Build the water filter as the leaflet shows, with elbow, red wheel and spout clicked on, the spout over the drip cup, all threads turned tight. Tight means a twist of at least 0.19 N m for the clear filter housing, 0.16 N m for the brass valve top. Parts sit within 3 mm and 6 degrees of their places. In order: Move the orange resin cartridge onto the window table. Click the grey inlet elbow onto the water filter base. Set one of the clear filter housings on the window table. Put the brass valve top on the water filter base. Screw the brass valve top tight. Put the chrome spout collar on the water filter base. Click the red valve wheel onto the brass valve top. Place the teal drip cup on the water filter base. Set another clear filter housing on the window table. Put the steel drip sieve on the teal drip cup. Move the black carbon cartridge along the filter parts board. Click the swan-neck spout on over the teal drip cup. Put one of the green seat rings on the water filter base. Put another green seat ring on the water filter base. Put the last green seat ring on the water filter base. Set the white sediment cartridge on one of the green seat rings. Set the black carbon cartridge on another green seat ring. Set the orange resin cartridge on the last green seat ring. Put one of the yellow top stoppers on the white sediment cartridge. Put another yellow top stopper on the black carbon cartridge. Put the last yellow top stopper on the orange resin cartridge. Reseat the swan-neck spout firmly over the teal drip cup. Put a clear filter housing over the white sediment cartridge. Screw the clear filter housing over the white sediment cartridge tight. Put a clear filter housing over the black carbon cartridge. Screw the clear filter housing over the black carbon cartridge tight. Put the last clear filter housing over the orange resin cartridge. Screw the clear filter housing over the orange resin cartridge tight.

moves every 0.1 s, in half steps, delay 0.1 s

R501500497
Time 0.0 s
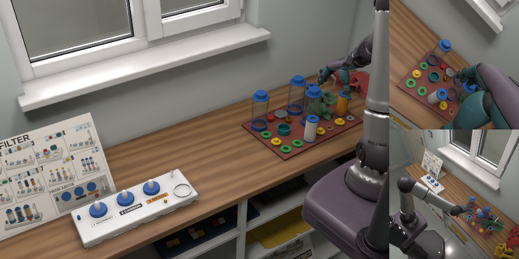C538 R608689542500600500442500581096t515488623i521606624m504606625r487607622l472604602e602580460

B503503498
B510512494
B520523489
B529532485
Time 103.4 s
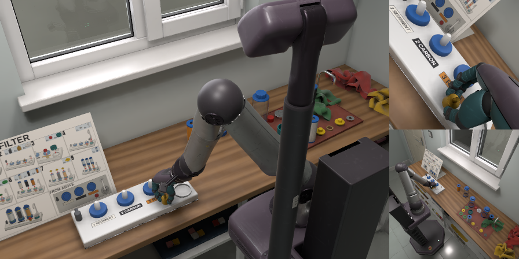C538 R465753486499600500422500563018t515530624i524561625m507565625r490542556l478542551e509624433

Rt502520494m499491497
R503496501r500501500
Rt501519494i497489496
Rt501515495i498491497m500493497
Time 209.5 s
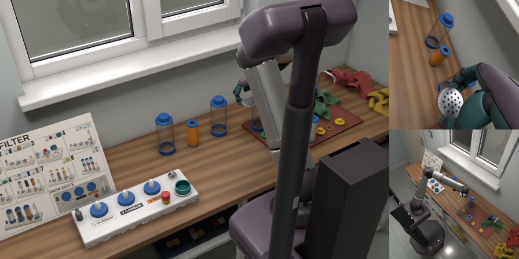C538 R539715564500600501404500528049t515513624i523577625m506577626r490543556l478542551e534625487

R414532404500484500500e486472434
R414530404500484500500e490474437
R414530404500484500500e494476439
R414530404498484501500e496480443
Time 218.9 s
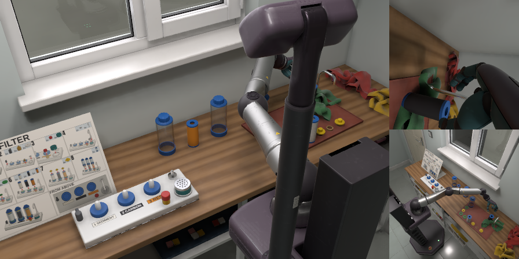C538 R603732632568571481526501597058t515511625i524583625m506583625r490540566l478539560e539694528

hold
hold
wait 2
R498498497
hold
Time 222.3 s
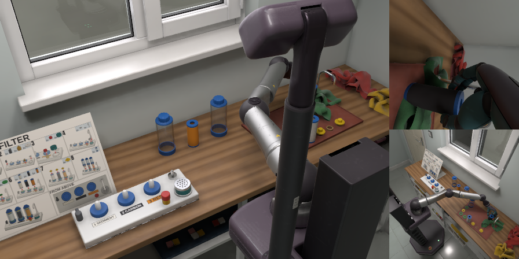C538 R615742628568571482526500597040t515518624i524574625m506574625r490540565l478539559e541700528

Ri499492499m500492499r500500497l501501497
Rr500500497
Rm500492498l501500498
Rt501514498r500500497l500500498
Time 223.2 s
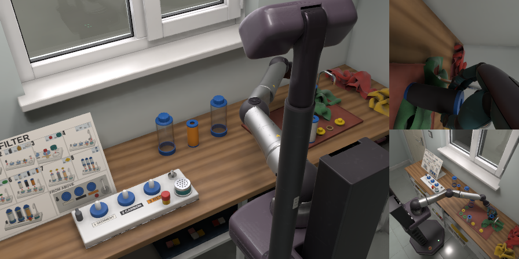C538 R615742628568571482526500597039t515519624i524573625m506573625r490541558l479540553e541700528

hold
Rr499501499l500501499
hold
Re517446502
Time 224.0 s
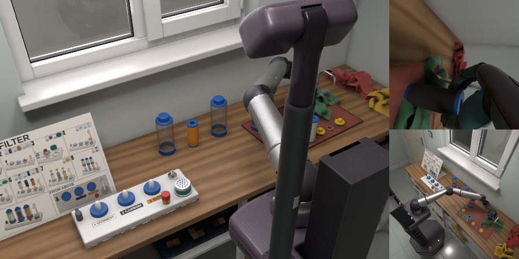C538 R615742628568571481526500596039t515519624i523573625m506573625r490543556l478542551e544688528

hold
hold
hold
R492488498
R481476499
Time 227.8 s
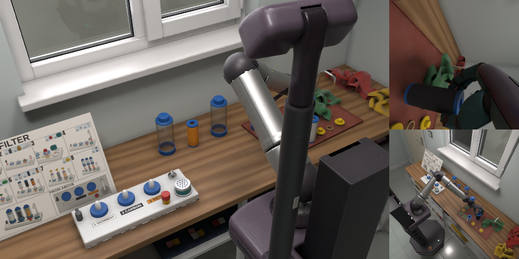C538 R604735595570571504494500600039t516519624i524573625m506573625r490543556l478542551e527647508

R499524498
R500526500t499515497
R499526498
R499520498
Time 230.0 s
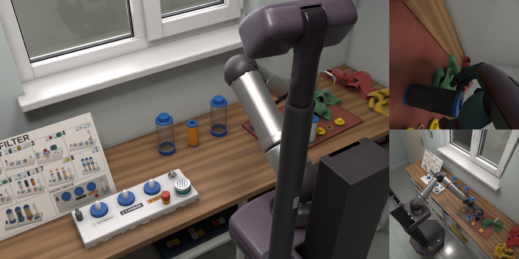C538 R604742596569572504494500600056t515511624i524582625m506582625r490540564l478539556e527651510

R478462498497498504500
R475454500493498508500l501500502
R478454506489498513500
R481460511484498516500
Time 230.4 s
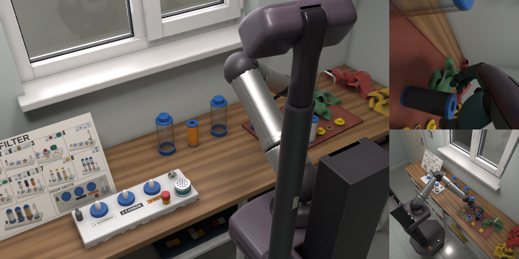C538 R600736596567574503493502600056t515511624i524582625m506582625r490540566l479539559e530643506

R488470516478496519500
R492476518477496520500
R497482520478496522500
R497486520478496522500
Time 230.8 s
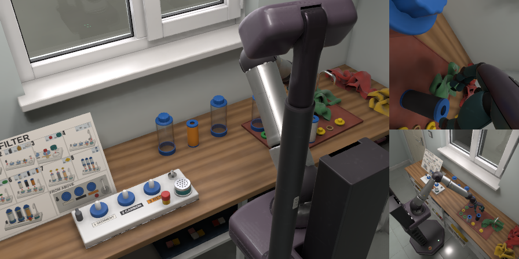C538 R597732598560580496491512599056t515511624i524582625m506582625r490540566l479539559e540638505

R498490522478496522500
R498492522477496520500
R499494523477496520500
R500496525477496520500
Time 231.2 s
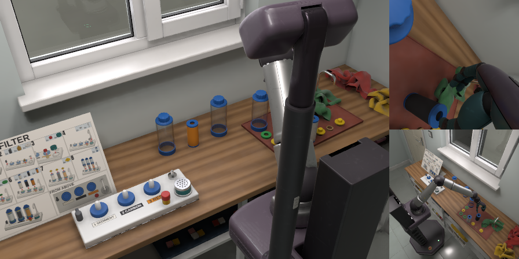C538 R596730602549585484486526596056t515511624i524582625m506582625r490540566l479539559e555639509

R502498529477494520500
R501500531477494520500
R503502537478496517500
R503504546480496513500
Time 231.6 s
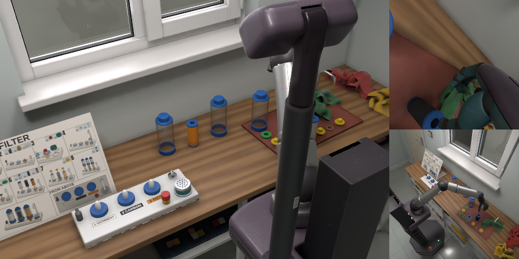C538 R596730606541587475480536591056t515511624i524582625m506582625r490540566l479539559e561645514

R505506550489498501500
R507508549501500490500
R506506540511500482500
R504506532516502480500
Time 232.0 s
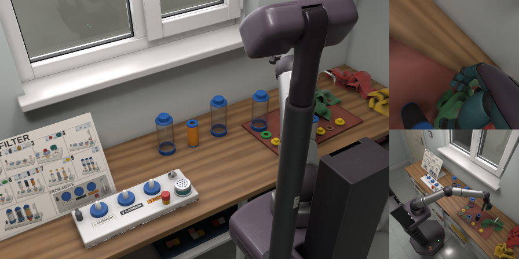C538 R597731614539586468478543588056t515511624i524582625m506582625r490540566l479539559e566660522

R506504527519502476500
R506506522520502475500
R507504521520502475500
R506504519521502477500
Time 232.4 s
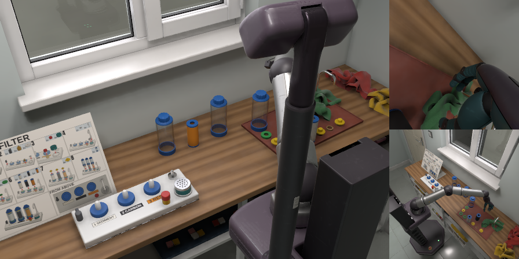C538 R598733621551583477485535592056t515511624i524582625m506582625r490540566l479539559e560661523

R508504518521502477500
R510506517521502477500
R511506519519502476500
R512508521519502476500
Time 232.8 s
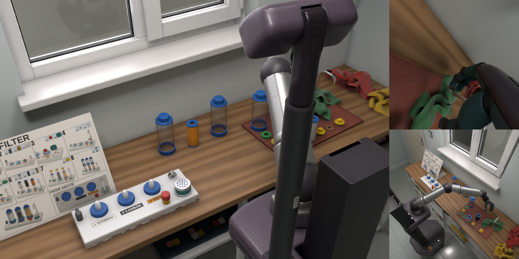C538 R600733625562577486490525596056t515511624i524582625m506582625r490540566l479539559e553661523

R514506522519502476500
R518508524519502476500
R523508528517500477500
R528510530517500477500
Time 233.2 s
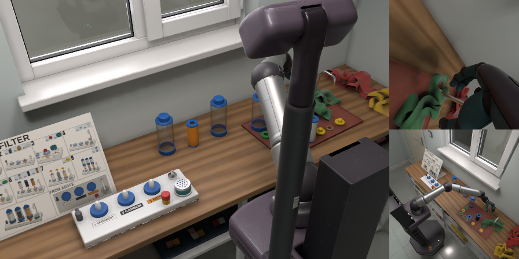C538 R603734629571570492494517598056t515511624i524582625m506582625r490540566l479539559e548666524

R532510533515498478500
R534510532514496476500
R533510527512494477500
R529510523512492480500
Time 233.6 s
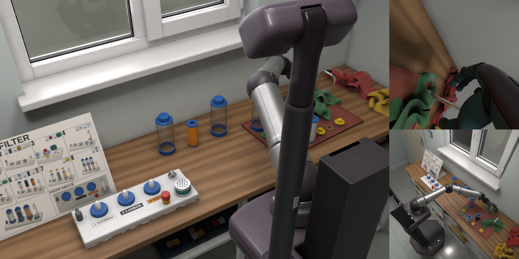C538 R609736635581559499495508600056t515511624i524582625m506582625r490540566l479539559e546678527

R522508515511492482500
R517506509510494485500
R511504503509494488500
R508502502508496489500
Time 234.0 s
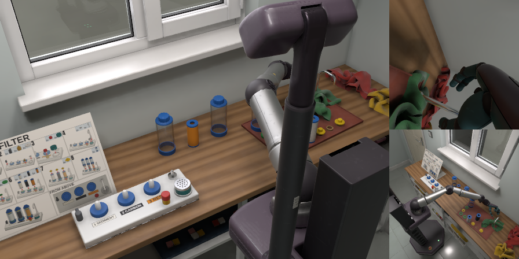C538 R613738638586551505492503600056t515511624i524582625m506582625r490540566l479539559e545682528

hold
hold
hold
hold
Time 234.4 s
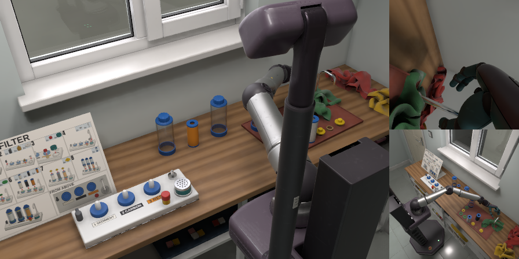C538 R614738639588547508490500600056t515511624i524582625m506582625r490540566l479539559e543686528

R512504498t500506500i500494500m500494500
R522510499t500512500i500488500m500488500
R531514499t500512500i500488500m500488500
R530514500501498502500t500503500i500499500m500499500
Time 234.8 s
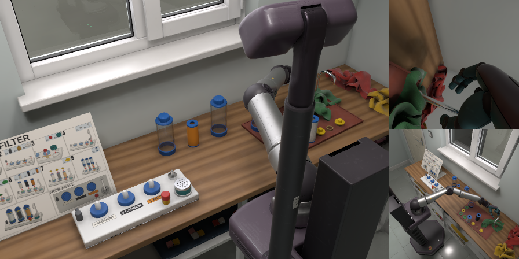C538 R617739639588547508491500600041t515518624i524574626m506574625r490540566l479539559e544686528

R527512499t500504499i500498499m500498499r500500499
R527512499t500502500i500497500m500497500r500499500
R525512500t500503500
R523510501t500503500
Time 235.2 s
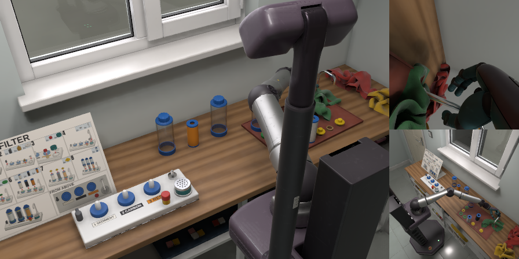C538 R621742640588548509490500599032t515523624i524570625m506570625r490540566l479539559e548688529

R516506500t500505499i500498499m500498499r500501499
Rt500502500i500499500m500499500r500501500
Rt500503499i500497499m500497499r500501499
Rt501507499i499495500m500495499r500500497l500500498
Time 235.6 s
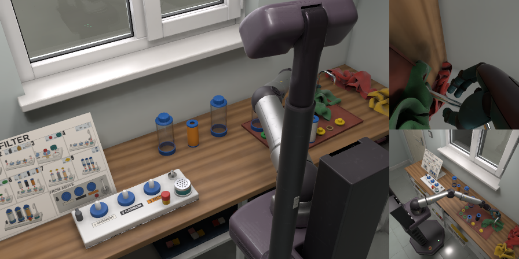C538 R624743640587548509490500599026t515527624i524568625m506568625r490540566l479539559e551690530

Rt500499500i500501500m500501500r500500501l500500501
Rt500497501r500500501l500500501
hold
hold
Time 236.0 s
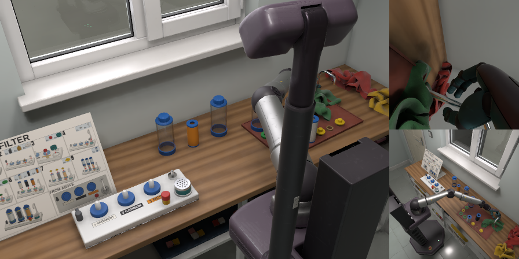C538 R624743640587548509490500599025t515527624i524567625m506567625r490540566l479539560e551690530

R498496497
hold
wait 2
Rt500505500i500496500m500496500
hold
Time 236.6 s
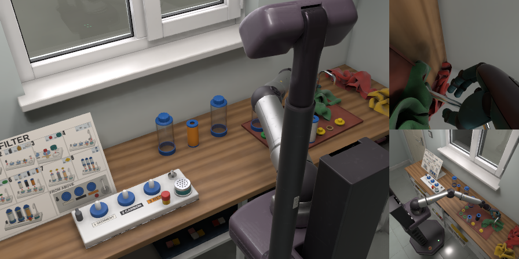C538 R624743640587548509490500599027t515526624i524568625m506568625r490540566l479539560e550690530

Ri500496500m500496500
Rt500504500i500496500m500496500
Ri500496500m500496500
Rt500503500i500496500m500496500
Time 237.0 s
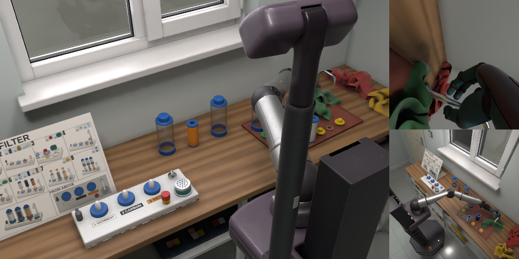C538 R624743640587548509490500599014t516532624i524562625m506562625r490540566l479539560e550690530

Rt499504500i500496500m500496500
Ri500496500m500496500
Rt500504500i500496500m500496500
Rt500499500i500499500m500495500
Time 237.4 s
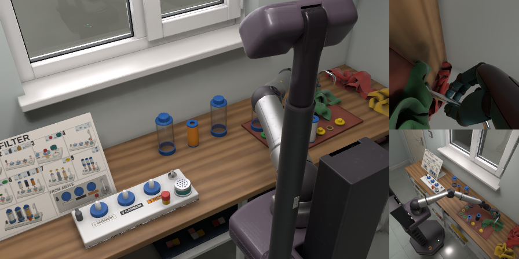C538 R624743640587548509490500599008t515535625i524558625m506558625r490540566l479539560e550690530

Rt501505498i499498499m500498499l500500499
Rt501512496i499496498m500496497r500500497l500500497
Rt502518494i499493497m499495496l501500497
Rt501516495r500500497
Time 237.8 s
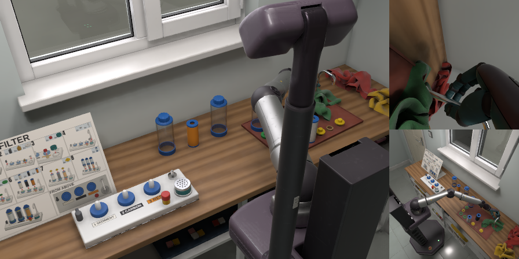C538 R624743640587548509490500599006t515536624i523557625m507557625r490540564l479539558e550690530

Rt501514495m499493497r500500497l501501497
hold
Rr500500497
Rr500500497l500500498
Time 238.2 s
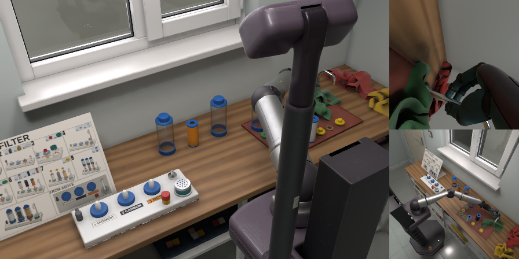C538 R624743640587548509490500599005t515537624i524557625m506557625r490540561l479540555e550690530

hold
R499498498499500498500r500501497l500500498
R499498498498500497500
R497496499495500496500
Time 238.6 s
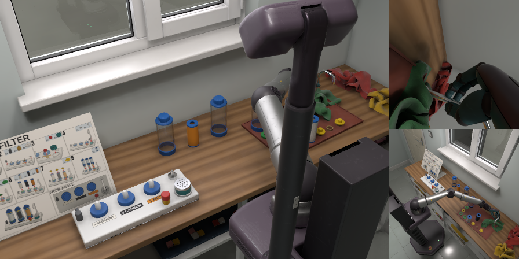C538 R624743640588547509490500599005t515537624i524557625m506557625r491541558l479540553e550690530

R497494502495500496500r499501499l500501499
R497488502496500497500
R499480498497498499500
R499472498499496498500r500501499l500501499
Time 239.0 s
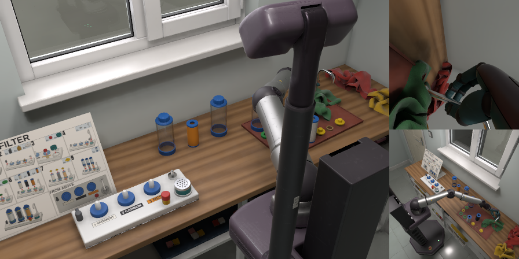C538 R623742641589546508489503599005t515537624i524557625m506557625r490542557l478541552e551689530

R500466496500494500500
R498468497500494500500
R500470496500494500500
R500478496
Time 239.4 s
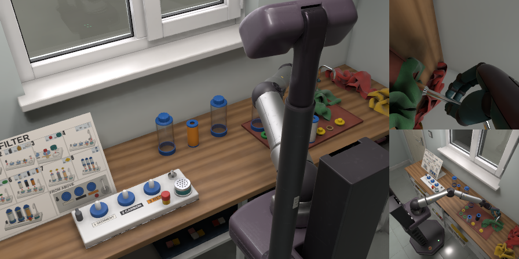C538 R623737641588546511486503599005t515537624i524557625m506557625r490543556l478542551e551685529

R501486497500496500500
R499494498500498500500
hold
hold
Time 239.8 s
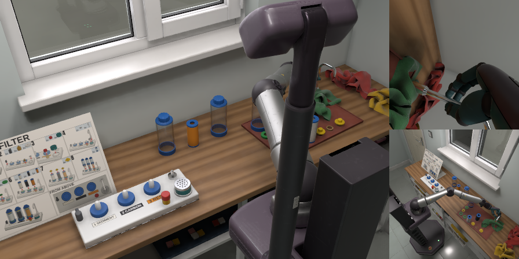C538 R623735641588545512484504599005t515537624i524557625m506557625r490543556l478542551e551683529

R499492498500498500500
R498488501497496499500
R495486503494496501500
R492488507491494500500t500513495
R489492509488492502500
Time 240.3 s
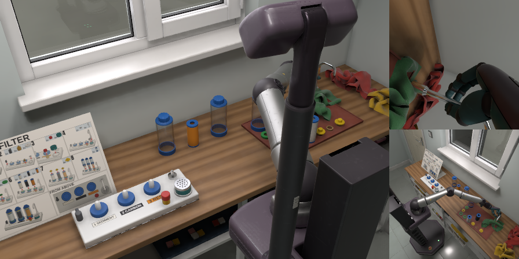C538 R623734641588546513483505598005t515537624i524557625m506557625r490543556l478542551e552681529

R483494510488490502500
R479494507486488503500
R472492507485484502500
R471490505483484503500
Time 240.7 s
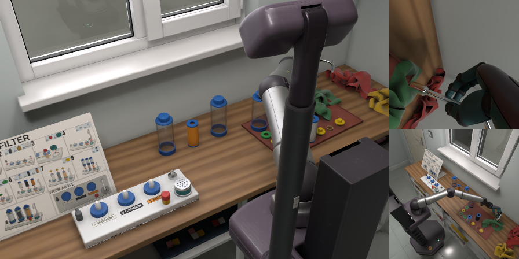C538 R620734643587548514478512597005t515537624i524557625m506557625r490543556l478542551e556679529

R468490504486484503500
R467488502486484503500
R466488501486482503500
R465488499486482503500
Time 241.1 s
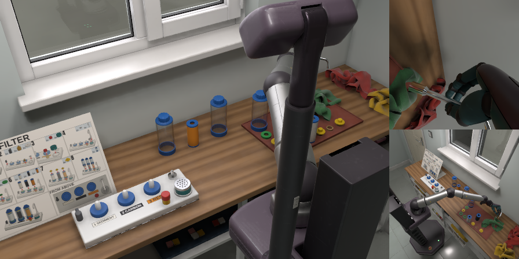C538 R615732644585550518468521593005t515537624i524557625m506557625r490543556l478542551e560675528

R462488498488482502500
R461488496487482501500
R462488494487484501500
R462486494487484501500
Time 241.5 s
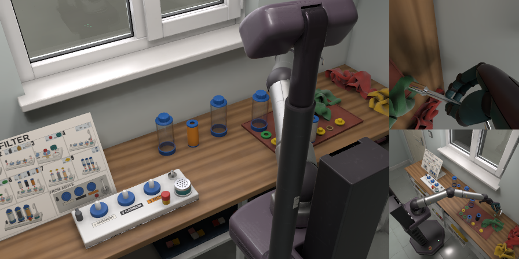C538 R609731645582553523458528587005t515537624i524557625m506557625r490543556l478542551e562671527

R461486492487484501500
R457486489488484500500
R455486486488484500500
R454486482487486498500
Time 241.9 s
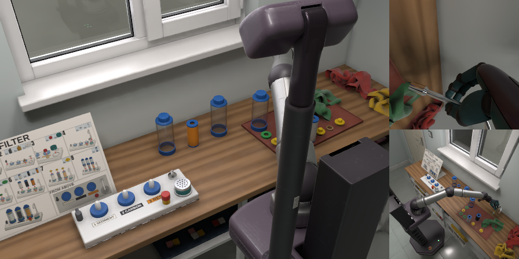C538 R602729644580554526450534580005t515537624i524557625m506557625r490543556l478542551e562667525

R453486478488488495500
R453486474490490494500
R452484467490490494500
R453482462491492491500
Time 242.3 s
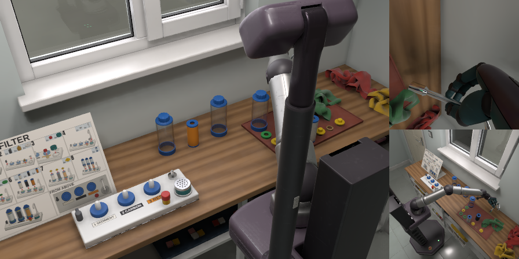C538 R594727641579554529445541573005t515537624i524557625m506557625r490543556l478542551e559662523

R457480455491494491500
R457480451492498491500
R461478446495500491500
R465476442497502490500
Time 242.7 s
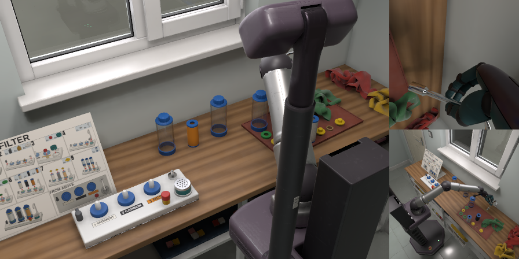C538 R586724633581552529445548568005t515537624i524557625m506557625r490543556l478542551e551651518

R470472439498504492500
R473470435500506491500
R475470431501508493500
R475470427501508493500e437460448
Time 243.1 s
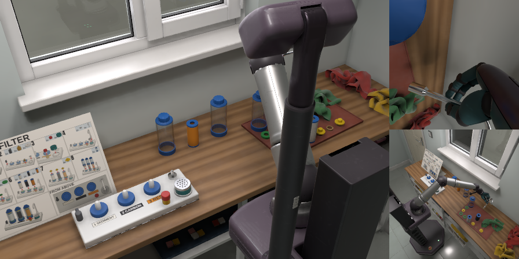C538 R581720624583548527448551569005t515537624i524557625m506557625r490543556l478542551e545645512

R477468426502510492500e436462447
R475466422503510494500e436466442
R472466422505512493500e436468439
R468468417506512494500
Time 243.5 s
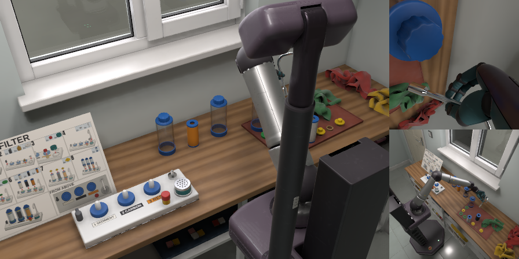C538 R577715612587544524454552572005t515537624i524557625m506557625r490543556l478542551e534637503

R463470413508512493500
R455474411508512493500
R447478408510514494500
R437482412511514496500
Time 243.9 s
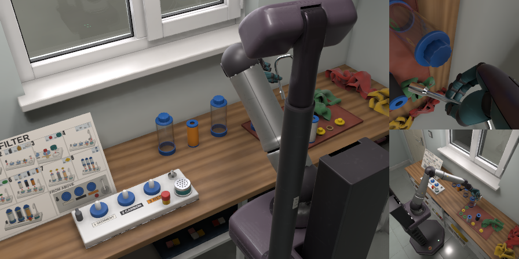C538 R571710597589540520460550577005t515537624i524557625m506557625r490543556l478542551e523632490

R431486413512514498500
R426492417512512498500
R423496419512512498500
R419500424513512499500
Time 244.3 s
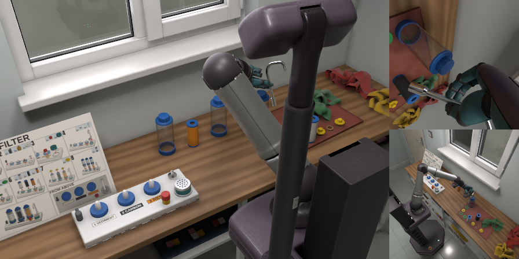C538 R559707582591537516467545583005t515537624i524557625m506557625r490543556l478542551e511631475

R415502426514512501500
R414506429514512501500
R414508431514512501500
R415508433514512504500
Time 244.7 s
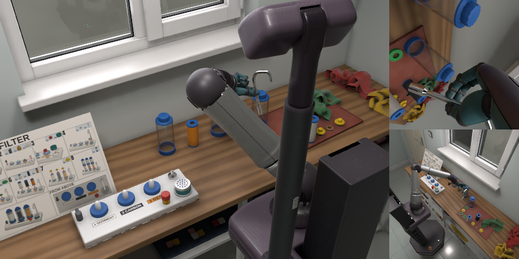C538 R545708569592537513473538588005t515537624i524557625m506557625r490543556l478542551e501635461

R413510434514512504500t500513496i498493498m500492496
R414510436514512504500
R412512437512512505500
R412512437513512507500e471532440
